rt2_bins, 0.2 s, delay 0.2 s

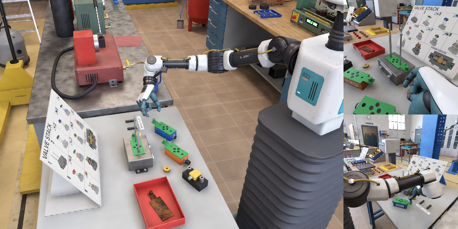R 409 -498 918, -14 57 -81, 94 34 8, 37, tips 15 11 112, 15 83 113, 6 43 74, -10 40 66, -21 39 60. Base. Camera 906 539 1725, -41 -71 -58, -88 48 2

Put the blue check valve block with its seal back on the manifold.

0 128 128 128 128 128 128 157 128 128 128 128 128 128 128 128 128 128 128 128 128 128 128 128 128 128
